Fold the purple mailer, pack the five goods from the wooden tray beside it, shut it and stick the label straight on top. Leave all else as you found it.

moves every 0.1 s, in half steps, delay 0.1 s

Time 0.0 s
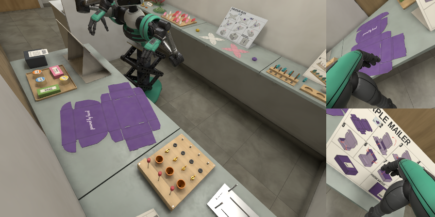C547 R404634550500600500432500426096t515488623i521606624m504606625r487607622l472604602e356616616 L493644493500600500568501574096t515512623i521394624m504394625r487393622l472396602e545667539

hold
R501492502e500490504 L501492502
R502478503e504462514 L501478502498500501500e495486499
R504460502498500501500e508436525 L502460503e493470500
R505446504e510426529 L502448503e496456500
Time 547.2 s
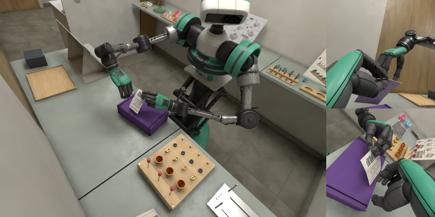C547 R469648411500600500579500439030t515525625i521569625m504569625r488570622l473572609e483622494 L493647408410517539538574556000t515461623i524450625m507448624r490458557l478458552e628656388

L502512503511484507500
L502514503513488502500
L503516505514492496500
L503514505514496492500
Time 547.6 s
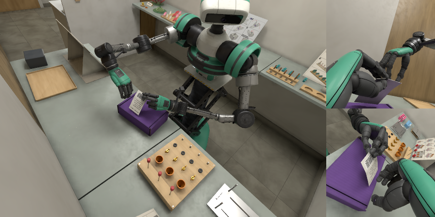C547 R469648411500600500579500439030t515525625i521569625m504569625r488570622l473572609e483622494 L494649408406511531529570565000t515461623i524450625m507448624r490458557l478458552e628661394

L503512505513500490500e509504507
L504512507513502487500e510500501
L506514506515504486500e511500503
L506514506515504486500
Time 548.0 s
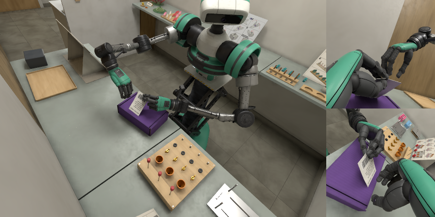C547 R469648411500600500579500439030t515525625i521569625m504569625r488570622l473572609e483622494 L495653409407515533536559573000t515461623i524450625m507448624r490458557l478458552e630663397

L506512506515504486500
L506512506516504484500
L505512504514504485500
L502508503508502490500
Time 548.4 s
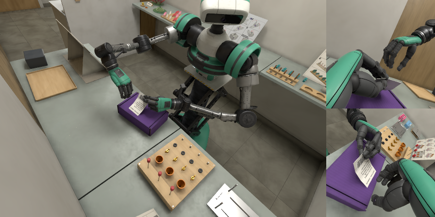C547 R469648411500600500579500439030t515525625i521569625m504569625r488570622l473572609e483622494 L496656411409520537542547577000t515461623i524450625m507448624r490458557l478458552e631662395

hold
hold
hold
hold
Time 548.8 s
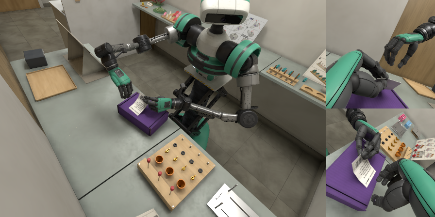C547 R469648411500600500579500439030t515525625i521569625m504569625r488570622l473572609e483622494 L496657411410522538544544578000t515461623i524450625m507448624r490458557l478458552e631660393

hold
L502498499
hold
L500498500
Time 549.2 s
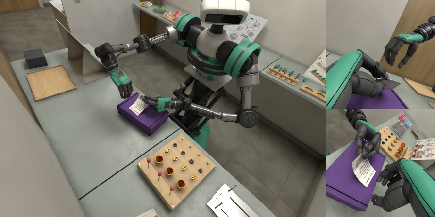C547 R469648411500600500579500439030t515525625i521569625m504569625r488570622l473572609e483622494 L496656411410522538544544578000t515461623i524450625m507448624r490458557l478458552e631660393

hold
hold
L500498500501496502500
L498498501503492501500
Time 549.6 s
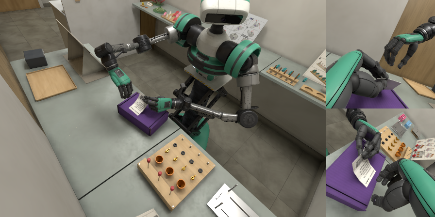C547 R469648411500600500579500439030t515525625i521569625m504569625r488570622l473572609e483622494 L496656411410522538544544578000t515461623i524450625m507448624r490458557l478458552e631660393

L498498501502488499500
L497498502500488500500
L498500504500488500500
L499500503500490500500
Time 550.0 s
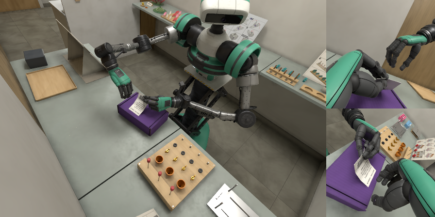C547 R469648411500600500579500439030t515525625i521569625m504569625r488570622l473572609e483622494 L495656411407521531537544582000t515461623i524450625m507448624r490458557l478458552e630662395

hold
L500498500
hold
hold
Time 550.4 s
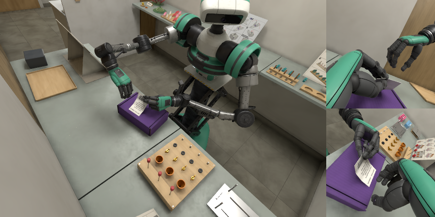C547 R469648411500600500579500439030t515525625i521569625m504569625r488570622l473572609e483622494 L495656411406522528535544583000t515461623i524450625m507448624r490458557l478458552e629663396

R519516489
R538532478
R547540470
R547538470
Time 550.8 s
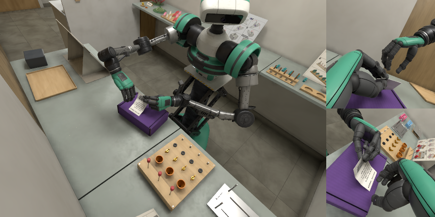C547 R474652408500600500579500439030t515525625i521569625m504569625r488570622l473572609e484624494 L495656411406522528535544583000t515461623i524450625m507448624r490458557l478458552e629663396

R542540473
R538542478
R527542487500500500500 L500500500500498500500
R515542494
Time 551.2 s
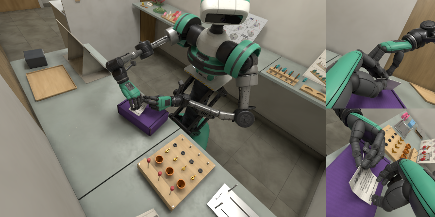C547 R483662402500600500579500439030t515525625i521569625m504569625r488570622l473572609e487630492 L495656411406521527534544583000t515461623i524450625m507448624r490458557l478458552e629663396

R506534499
R502524499 L497502499502500499500
R500516500 L497504499
R500514500 L499504498
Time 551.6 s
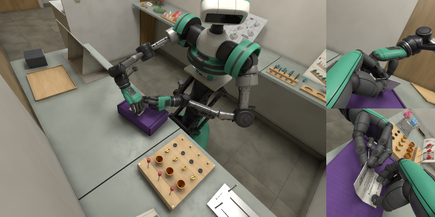C547 R483667402500600500579500439030t515525625i521569625m504569625r488570622l473572609e488632492 L495656411406522527534543584000t515461623i524450625m507448624r490458557l478458552e629663397

R501510502
L500500500502500499500
R500506500
hold
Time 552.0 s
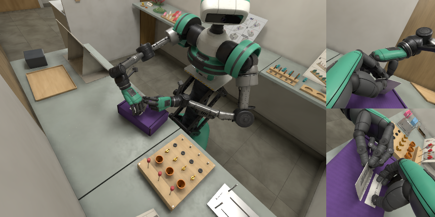C547 R484668402499600500579500439030t514525624i521569625m504569625r488570622l473572609e488633492 L495657411406522527534542584000t515461623i524450625m507448624r490458557l478458552e629663397

Rt501500500 Lt500496499i499502500m500502499
L502498503t500499500i500501500m500501500
L504498507t500501500i500500499m500499500
Rt501500500 L507498508t501501500i500498500
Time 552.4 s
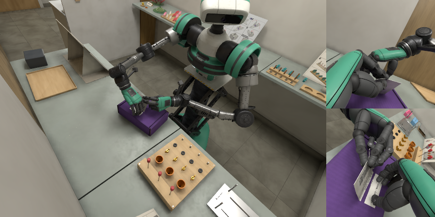C547 R484668402500600500579500439030t515524624i521569625m504569625r488570622l473572609e488633492 L495657411406522527534542584000t514462624i524451625m507448625r490458557l478458552e629663397

Ri501500500 L507496508t501501500i501494501m500498500
L506496510t502501499i500497499m500497500
L508496509t503505500i501489501m500492500r500501501l500501501
L508496509t505513500i501484500m500487500r500501502l501502503
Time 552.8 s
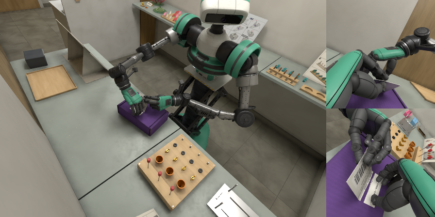C547 R484668402500600500579500439030t516524624i522569625m504569625r488570622l473572609e488633492 L496657412406522527534542584002t510464623i523450625m507445624r490458557l478458552e630663397

Ri499500500 L509494511t507521500i501482501m500483501r500502506l500501502
L509496511t508526499i500480500m500482501l501502503
Rt498500500 L508496509t509526499i500483500m500485501r500500504l501502503
Lt506520498r500499503
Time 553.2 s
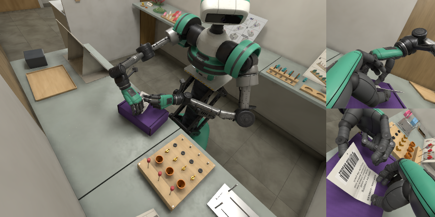C547 R484668402500600500579500439029t516525624i521569625m504569625r488570622l473572609e488633492 L498656414406522527534542584047t516488624i524427626m507425625r490460563l479461556e631663397

Rt499499500 L501500502t501504500r500500502l500500502
Ri500501501 Lt498491502r500500502
Lt496488502l500500501
Lt497491501l500500501
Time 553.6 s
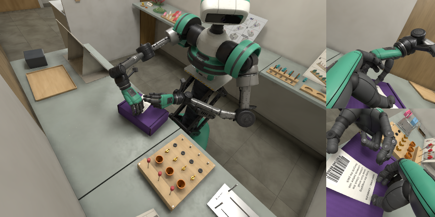C547 R484668402500600500579500439029t515524624i521568625m504569625r488570622l473572609e488633492 L498656415406522527534542584060t518494624i524419626m507419626r490460565l479462558e631663397

Ri500502500 Li499500500
Ll500499501
hold
Ri500502500
L499502498
hold
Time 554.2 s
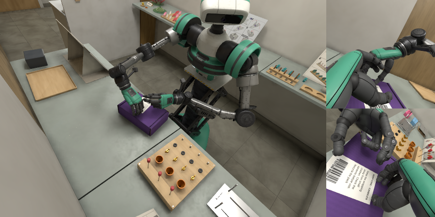C547 R484668402500600500579500439029t515525624i521569625m504569625r488570622l473572609e488633492 L498656415406522527534542584054t515488624i523419626m507419626r490459566l478461559e631663397

Ri500502501
hold
hold
R503494505t499499501e492494507 L525490492
R507484512500496500500 L554480485
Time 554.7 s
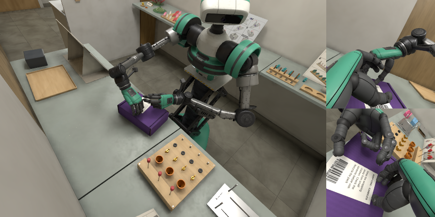C547 R484668402500600500579500439031t515524624i521570626m504569625r488570622l473572609e488633492 L500656414406522527534542584054t515488624i523419626m507419626r490459566l478461560e633662397

R518482527500490500500 L569474480
R529488541500486500500t501501500i500499500 L569474480
R531496545500486500500i500499499 L567474479
R525502539500488500500 L562476482
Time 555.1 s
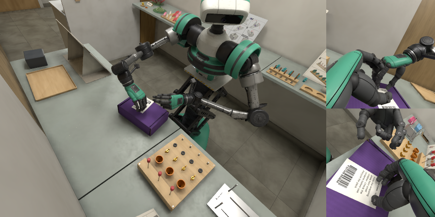C547 R488665408500600500583500445031t515524625i521570626m504569625r488570622l473572609e486634497 L512651410406522527534542584054t515488624i523419626m507419626r490459566l478461560e644656393

R513512522502492499500 L538484489
R505516509
R500512500
hold
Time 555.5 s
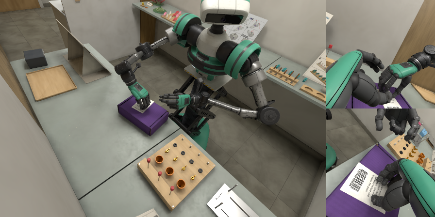C547 R491668412500600500586500449030t515524625i521570625m504569625r488570622l473572609e486636501 L519648409406522527534542584054t515488624i523419626m507419626r490459566l478461560e652648390

R500500500
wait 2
Rt500500499
R499500498500502500500
R497500495500504500500
R496498493500506500500
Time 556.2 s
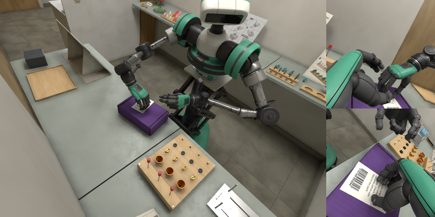C547 R490668412500600500585500448030t515525624i521570625m504569625r488570622l473572609e486637501 L519648409406522527534542584054t515488624i523419626m507419626r490459566l478461560e652648390

R496498493500506500500
R496500493500506500500
R496500493500506500500
R496498493500506500500
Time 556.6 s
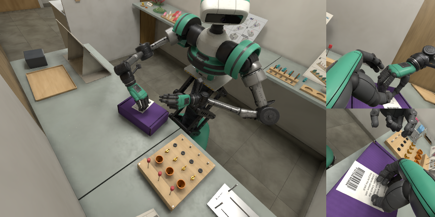C547 R489668411500600500583500444030t515524624i521570625m504569625r488570622l473572609e486636500 L519648409406522527534542584054t515488624i523419626m507419626r490459566l478461560e652648390

R496498493
R496500493500504500500
R496500493500506500500
R496500493500506500500
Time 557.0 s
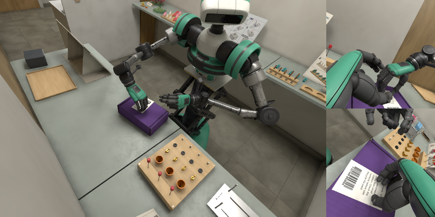C547 R489668409500600500581500442030t515524624i521570625m504569625r488570622l473572609e486636499 L519648409406522527534542584054t515488624i523419626m507419626r490459566l478461560e652648390

R496500493498506501500
R497500495
R499500498500502500500
hold
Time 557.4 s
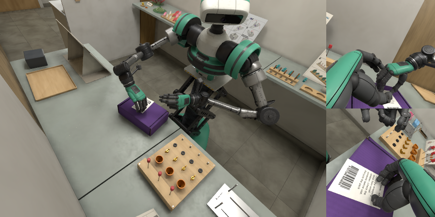C547 R488668408500600500579500439030t515524624i521570625m504569625r488570622l473572609e486636499 L519648409406522527534542584054t515488624i523419626m507419626r490459566l478461560e652648390

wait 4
R500502500
R499502498500504500500
R497500495500506500500
R494500494500506500500t500503500i500499500m500499500
R493500492500504500500t500508499i500497500m500498500
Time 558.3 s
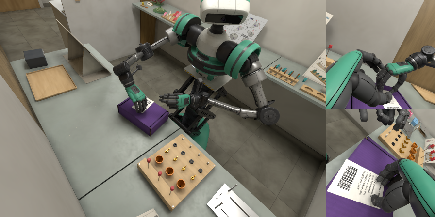C547 R488668407500600500578500437030t515524624i521570625m504569625r488570622l473572609e486636499 L519648409406522527534542584054t515488624i523419626m507419626r490459566l478461560e652648390

R494500494500506500500t501512497i500494499m500497499
R496500493500506500500t500509498
R494500494500506500500t499493501i500503500m500502500
R494500494500506500500i500505501
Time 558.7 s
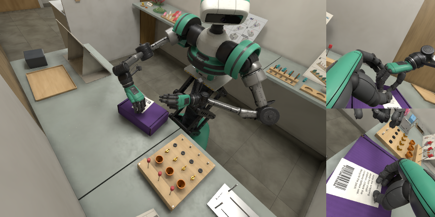C547 R486668406500600500575500434016t516535622i521564624m504566624r488570622l473572609e487636498 L519648409406522527534542584054t515488624i523419626m507419626r490459566l478461560e652648390

R494500494500506500500
R496500493500506500500t500496501
R496500493500506500500t500497501i500502501
R494500494
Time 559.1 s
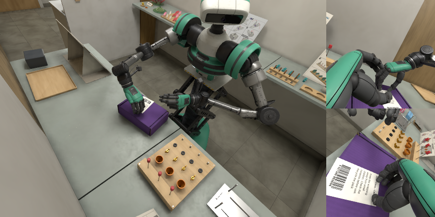C547 R485668405500600500572500431029t515525624i521568625m504569625r488570622l473572609e487636498 L519648409406522527534542584054t515488624i523419626m507419626r490459566l478461560e652648390

R495502496498502501500
hold
hold
R498486508498500497500t500503500i500496500m500498500r500497500l500498500 L498506508485500497500t500497500i500503500m499503500
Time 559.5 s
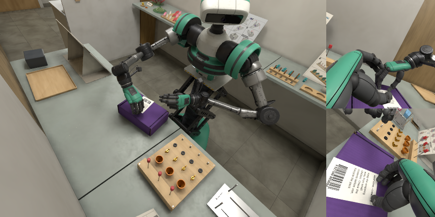C547 R485668404500600500571500429031t515523625i521570626m504569625r488570622l473572609e487635497 L519648409406522527534542584054t515488624i523419626m507419626r490459566l478461560e652648390

R497470518493498492500t500506500i500494500m500496500r500495500l500495500 L498510517467502496500t500495500i500505500m499505500
R492470537486494485500i500493500r500495500 L497512523459502494500
R489484555480492477500t500505500m500496501r500496500l500495500 L496514525461502493500t500491499i500504499m500505499r500500499l500500499
R486492564477490472500t500507498i500495498m500499499 L495514524461502493500t500499500i500501500m500501500r499500500l501500500
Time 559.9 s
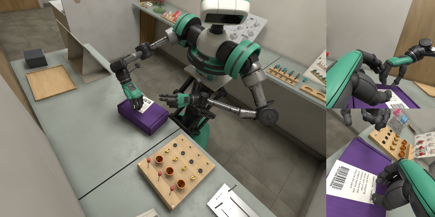C547 R484664407506600495572492431022t515528625i521564626m504566625r488566622l473568609e486636501 L519651411407529523536556574046t515484625i523423626m506423626r490459566l478461560e651649390

R486492564475490473500t502520493i500489496m500495498 L495512524461502493500
R487492561475490473500t499500500i500501500m500498500 L497514523462500495500r500500501
R489496560477490472500t499494502e506520550 L497514523462500495500t500501500
R492506546481492476500 L497514523461502493500
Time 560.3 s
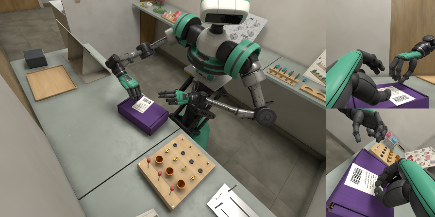C547 R482662420525594478572467439003t516541621i521556623m504562624r488563622l473565609e486643514 L518654416409539514540572556043t515483624i523424626m506424626r490460566l479461559e649650390

R497518530488494484500 L497514523461502493500
R502528515494496490500 L497514523461502493500
R504528507496498493500 L497514523461502493500
R504520502 L495514524462502495500
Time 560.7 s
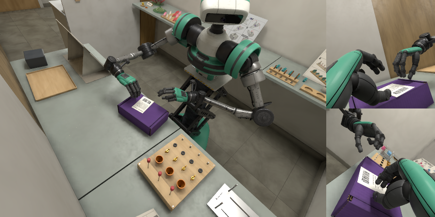C547 R482664426538587470569451447016t515531624i521562625m504562625r488563622l473565609e488646520 L517657420412547502545583533044t515483624i523424626m506424626r490459566l479461560e647651390

L493516523462502495500
L481524518469502495500
L468532512482502497500
Rt501498501 L461532504492500498500
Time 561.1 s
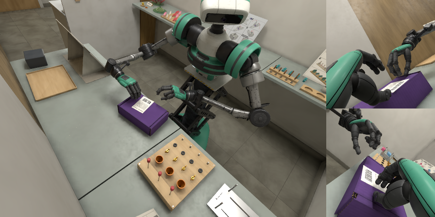C547 R482667427540587469569450447015t514533624i521562625m504562625r488563622l473565609e489647520 L514662424414550490549587508044t515483624i523424626m506424626r490459566l479461560e642655392

L462528499
Rt501497501 L476518498
hold
hold
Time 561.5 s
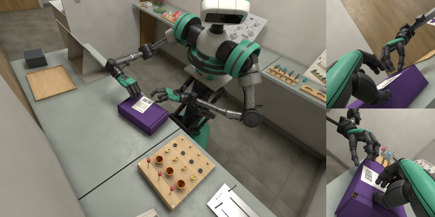C547 R482667427540587469569450447014t515533624i521562625m504562625r488563622l473565609e489647520 L508667424414550489550587507044t515483624i523424626m506424626r490459566l479461560e637659394

Rt501496501
hold
L500500500
Rt501496501 L496500498
L490502492
Rt501495501 L488502488
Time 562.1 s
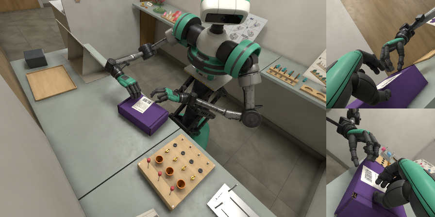C547 R482667427540587469569450447015t515532624i521562625m504562625r488563622l473565609e489647520 L508667424414550489550586507044t515483624i523424626m506424626r490459566l479461560e637659394

L492498491
L495496496
L499494498
Rt501495501 L500494500
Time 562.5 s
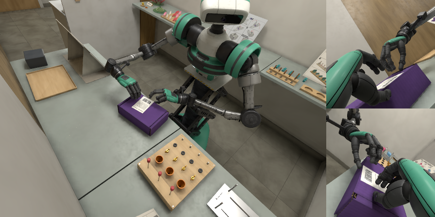C547 R482666427540587469569450447015t515532624i521562625m504562625r488563622l473565609e489647520 L506667422414550489550587507044t515483624i523424626m506424626r490459566l479461560e636659393

L500492500
L500492500
L500494500
Rt501494501 L499494498
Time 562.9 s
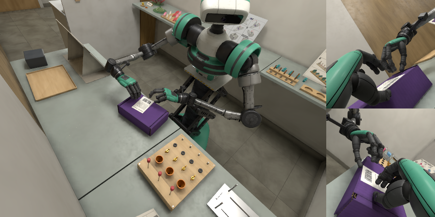C547 R482666427540587469569450447015t515532624i521562625m504562625r488563622l473565609e489647520 L506666422414550489550586507044t515483624i523424626m506424626r490459566l479461560e636658393

L499492498
L499490498
L499490498
Lt499499500
